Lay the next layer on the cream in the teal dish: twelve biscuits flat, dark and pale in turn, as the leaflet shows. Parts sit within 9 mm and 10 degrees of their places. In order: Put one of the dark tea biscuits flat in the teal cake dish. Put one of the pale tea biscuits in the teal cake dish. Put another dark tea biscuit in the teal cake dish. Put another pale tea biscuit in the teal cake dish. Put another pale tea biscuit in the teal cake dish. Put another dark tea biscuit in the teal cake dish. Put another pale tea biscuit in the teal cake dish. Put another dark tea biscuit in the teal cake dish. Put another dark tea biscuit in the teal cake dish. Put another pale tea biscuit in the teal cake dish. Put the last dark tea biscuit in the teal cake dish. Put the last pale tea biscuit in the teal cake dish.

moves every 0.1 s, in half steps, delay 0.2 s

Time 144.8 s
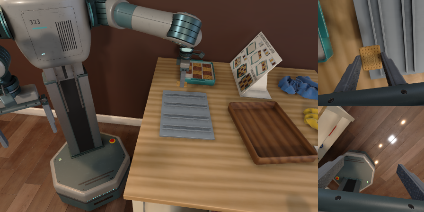C539 R403629367500600500411500455128e322574348 L545672513500600505487505401047e526564436

L550498646505502499500
L546498637
L540500620504502498500
L530500595
L521502571
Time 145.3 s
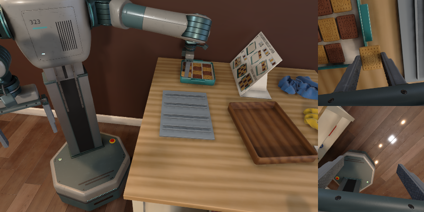C539 R404629367500600500411500455128e322574348 L555673541500600508486507401047e542571458

L512500542
L504500521503500499500
hold
L498498503
hold
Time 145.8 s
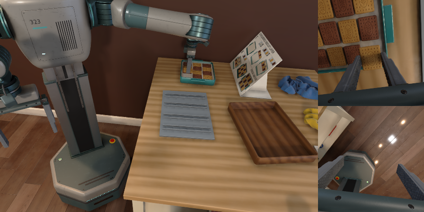C539 R404629367500600500411500455128e322574348 L559673552501600509486509401047e547574469

hold
hold
hold
L496498500
hold
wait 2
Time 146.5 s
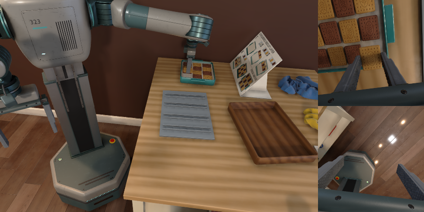C539 R404629367500600500411500455128e322574348 L559673552501600509486509401047e547574469

L497508501498500499500
L497518501
L497532501
L497538501498500499500
L497540498
L496534500
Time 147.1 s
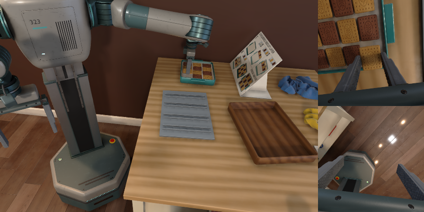C539 R404629367500600500411500455128e322574348 L559676552501600509486509401047e547575470

L496524500
L497516501
L498508499498500499500
hold
hold
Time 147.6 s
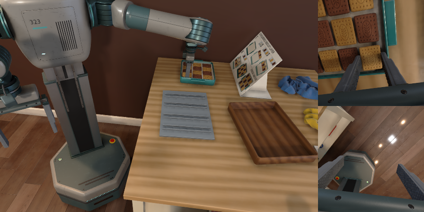C539 R404629367500600500411500455128e322574348 L559682552501600508486508401047e547579471

hold
L497498501500500500510
L497498501500500500504
L496496495
L495484497
